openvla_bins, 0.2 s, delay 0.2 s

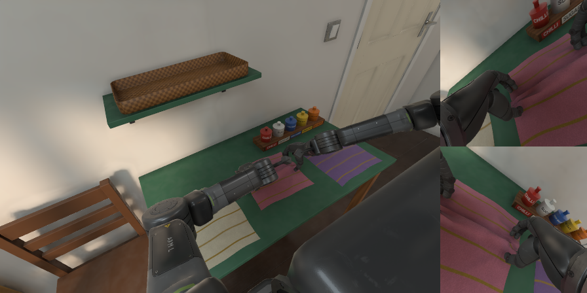R 306 77 848, 3 76 65, -41 -58 70, 42, tips 15 19 124, 23 76 126, 7 75 125, -10 40 66, -21 39 59. L 129 147 797, 16 71 69, 41 59 -70, 42, tips 15 -18 125, 24 -75 126, 6 -75 125, -10 -40 66, -21 -39 60. Base. Camera 1416, -10 -75 -66

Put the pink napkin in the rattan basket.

128 130 129 128 128 128 111 128 128 128 128 128 128 128 128 128 128 128 128 128 128 128 128 130 130 128 128 128 111 128 128 128 128 128 128 128 128 128 128 128 128 128 128 128 128 128 128
